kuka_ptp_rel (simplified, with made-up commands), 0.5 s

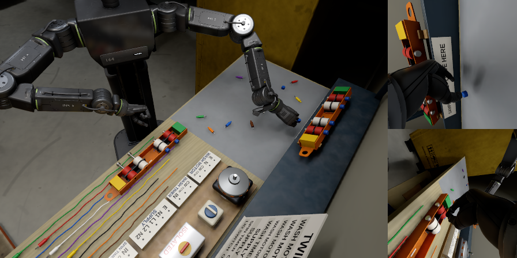R joints 93 42 -112 126 75 -23 -44, 401 6 971, 50 29 -82, -50 87 0, 0, tips 10 36 100, 17 38 103, 5 37 55, -8 35 49, -18 34 45. L joints 88 64 -122 74 31 -53 44, 543 611 908, -18 71 -68, -98 -21 4, 18, tips 13 -18 104, 13 -61 105, 5 -36 62, -8 -34 55, -18 -32 50. Torso joints 755. Base. Camera 1046 -38 1748, -57 22 -79, 35 94 1

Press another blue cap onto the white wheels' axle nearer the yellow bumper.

R: PTP_REL {A1 -0.03, A2 0.03, A3 0.00, A4 0.03, A5 -0.08, A6 0.00, A7 0.04}
R: GRIP(0.4)
R: SET_thumb({thumb_x -1.1, thumb_y -11.6, thumb_z 5.3})
R: SET_index({index_x -1.7, index_y 11.2, index_z 6.1})
R: SET_middle({middle_x 0.0, middle_y 0.1, middle_z 0.9})
R: SET_ring({ring_x 0.0, ring_y 0.2, ring_z 1.0})
R: SET_little({little_x -0.2, little_y 0.6, little_z 1.3})
L: PTP_REL {A1 -1.85, A2 -1.30, A3 -0.63, A4 -4.28, A5 -0.10, A6 2.14, A7 1.51}
